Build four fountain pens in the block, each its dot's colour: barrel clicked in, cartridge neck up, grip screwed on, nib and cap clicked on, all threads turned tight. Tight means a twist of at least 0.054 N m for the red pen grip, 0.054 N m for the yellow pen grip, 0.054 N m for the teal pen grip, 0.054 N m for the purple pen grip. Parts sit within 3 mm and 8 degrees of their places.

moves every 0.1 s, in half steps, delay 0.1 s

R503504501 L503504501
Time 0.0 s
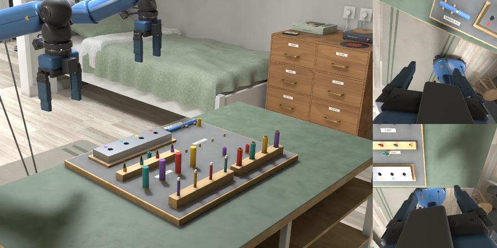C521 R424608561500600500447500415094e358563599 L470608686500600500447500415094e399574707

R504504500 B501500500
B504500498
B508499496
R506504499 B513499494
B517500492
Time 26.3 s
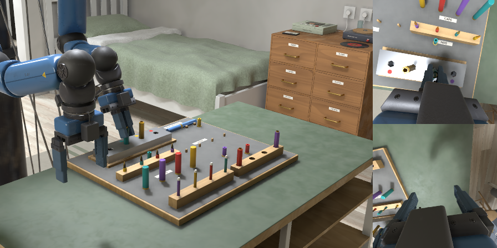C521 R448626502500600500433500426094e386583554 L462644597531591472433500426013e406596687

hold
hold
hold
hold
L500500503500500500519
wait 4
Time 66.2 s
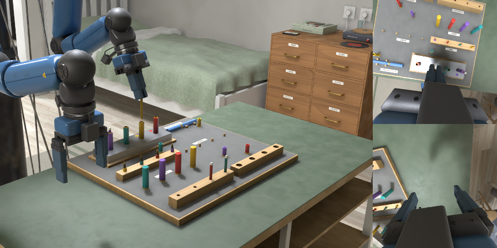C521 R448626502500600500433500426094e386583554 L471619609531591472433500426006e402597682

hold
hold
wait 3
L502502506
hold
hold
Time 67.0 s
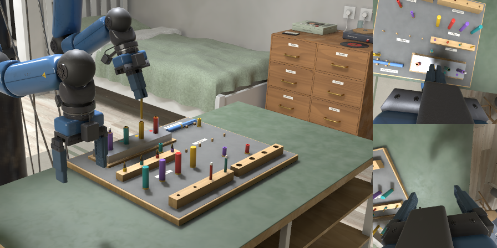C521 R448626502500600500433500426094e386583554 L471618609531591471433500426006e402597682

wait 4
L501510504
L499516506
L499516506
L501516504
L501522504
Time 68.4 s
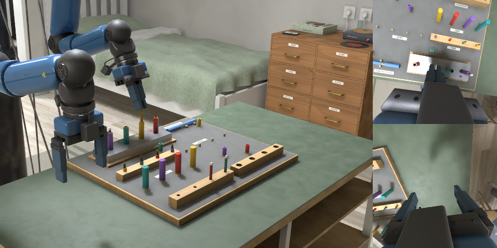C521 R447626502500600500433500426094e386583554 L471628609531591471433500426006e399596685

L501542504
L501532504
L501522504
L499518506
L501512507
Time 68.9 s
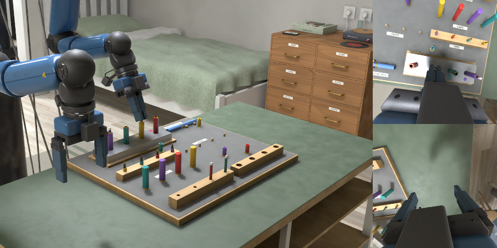C521 R447626502500600500433500426094e386583554 L471635609532590471433500426006e398595686

L502506506
hold
hold
hold
L501502504
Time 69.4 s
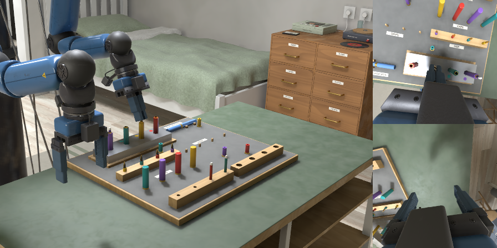C521 R448627502500600500433500426094e386583554 L471636609531591471433500426006e398595686

hold
hold
hold
L501502504500500500516
hold
hold
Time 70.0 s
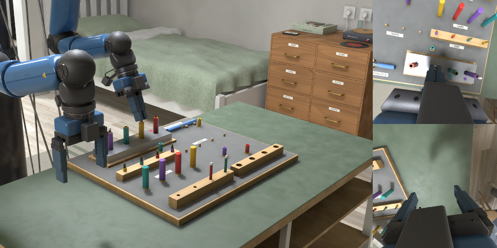C521 R448626502500600500433500426094e386583554 L471636609531591471433500426006e398595686

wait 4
L501502504
hold
hold
L513504494
L527504483
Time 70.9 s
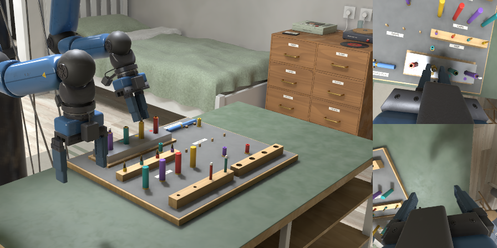C521 R448626502500600500433500426094e386583554 L471635609531591472433500426022e398595686

L548500463
L563496448
L574494439
L577494436
L577492439
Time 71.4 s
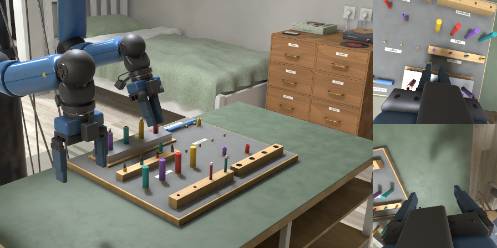C521 R448626502500600500433500426094e386583554 L484635597531591472433500426022e411599672

L577492439
L577492436
L577492436
L576494438
L576498438
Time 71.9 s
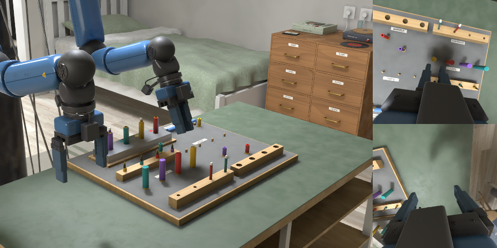C521 R448626502500600500433500426094e386583554 L506633579531591472433500426022e432598653

L578502438
L577504439
L566512448
L554520458
L534522475
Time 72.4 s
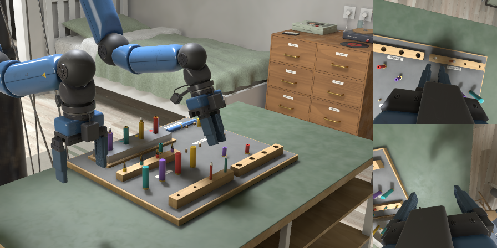C521 R448626502500600500433500426094e386583554 L526633562531591472433500426022e450588636

L515520493
L503514503
hold
hold
L500502503
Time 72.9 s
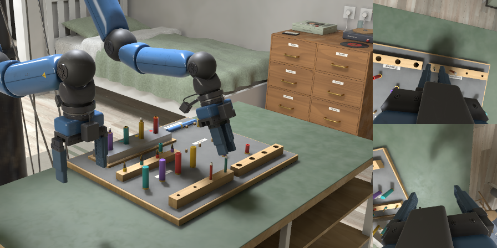C521 R448626502500600500433500426094e386583554 L531637558531591472433500426022e455584632

hold
hold
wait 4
L498500504
hold
hold
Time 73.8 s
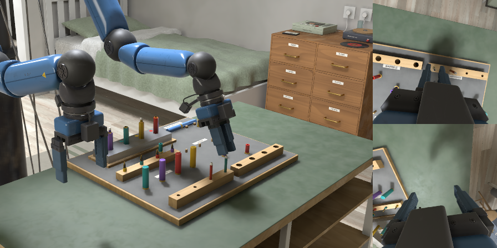C521 R448626502500600500433500426094e386583554 L531637558531591472433500426022e454585632

hold
L500510503
L500520503
L500520503
L500516503
L500510503
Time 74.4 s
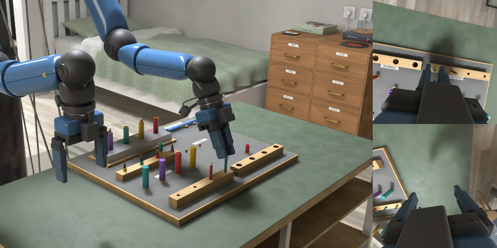C521 R448626502500600500433500426094e386583554 L531640558531591472433500426022e455585632

hold
hold
L500500503500500500478
hold
hold
hold
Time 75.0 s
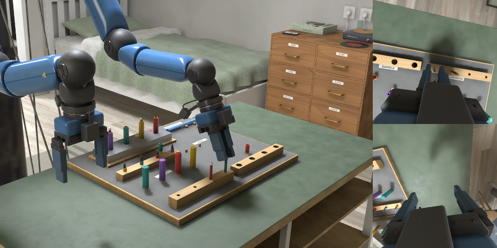C521 R448626502500600500433500426094e386583554 L531641558531591472433500426007e455584632

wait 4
L500502503
hold
hold
L500486503
L498466504
L499448506
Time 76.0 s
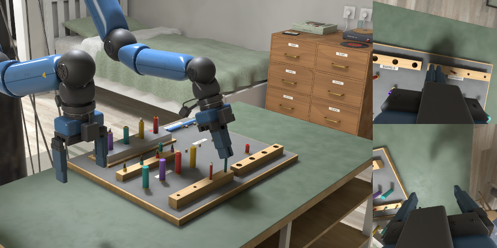C521 R448626502500600500433500426094e386583554 L531639557531591472433500426006e455584632

L494438508
L471440521
L442452537
L421462549
L411470555
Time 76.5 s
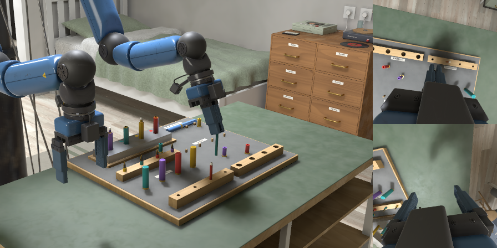C521 R448627502500600500433500426094e386583554 L522624563531591471433500426006e450588636

L406476556
L405480558
L406486559
L406488559
L403490559
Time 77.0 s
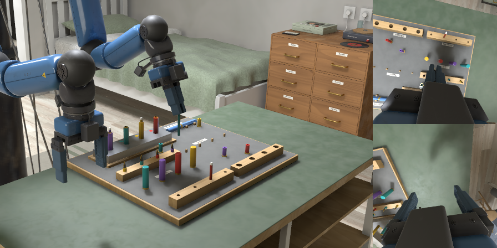C521 R448626502500600500433500426094e386583554 L497617577531591471433500426006e432597650

L405494560
L405498560
L403500559
L412506554
L426512548
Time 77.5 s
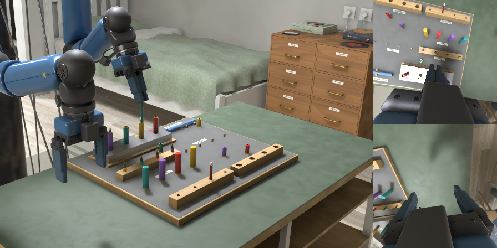C521 R448626502500600500433500426094e386583554 L471615592532591472433500426006e415600670

L451518535
L474520519
L490516510
L498510504
hold
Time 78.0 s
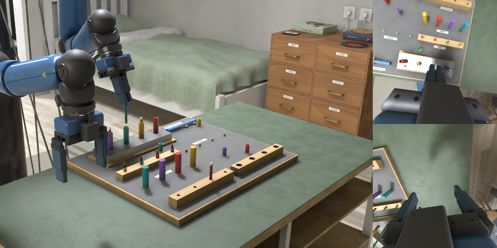C521 R448626502500600500433500426094e386583554 L461618598531591472433500426006e409598683

hold
hold
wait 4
L504504505
hold
hold
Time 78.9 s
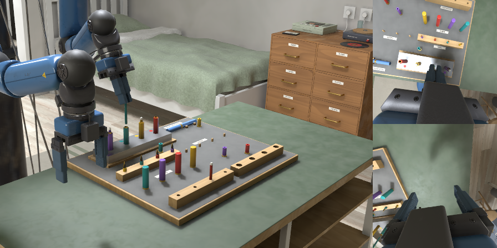C521 R448626502500600500433500426094e386583554 L461619598531591472433500426006e409598683

hold
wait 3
L500506503
L498510504
L498514504
L500516503
